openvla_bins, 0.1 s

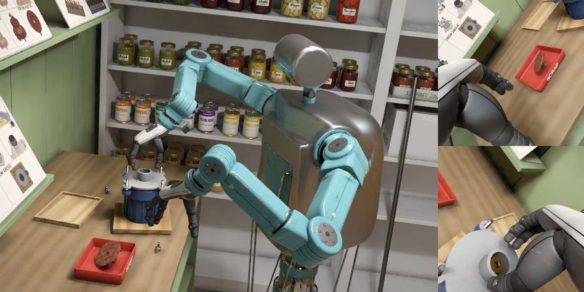R -228 59 1813, -10 94 34, -96 0 -26, 55, tips 15 12 125, 24 81 125, 6 81 125. L -108 190 1390, -10 93 35, 89 24 -39, 95, tips 15 9 124, 21 -98 126, 4 -103 126. Base. Camera 1760, 9 -93 -35

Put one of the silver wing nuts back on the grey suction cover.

134 132 115 128 133 130 145 128 128 128 128 128 128 128 128 128 128 128 128 128 128 128 252 128 128 128 128 128 128 128 128 128 128 128 128
